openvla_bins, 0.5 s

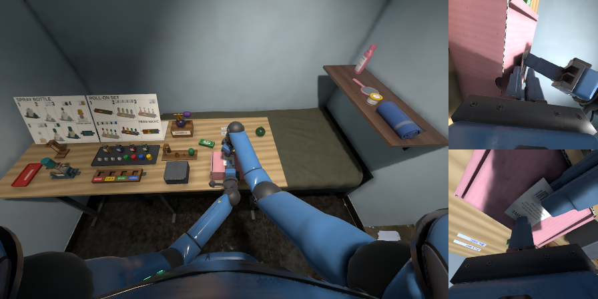R 18 28 920, -15 52 84, -56 66 -51, 0. L 26 77 875, -2 -54 84, -1 -84 -54, 12. Base. Head -2 52. Camera 854, 0 -61 -79

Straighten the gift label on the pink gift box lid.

128 128 128 128 128 128 0 125 136 115 127 128 128 142 128 128 128 128 128
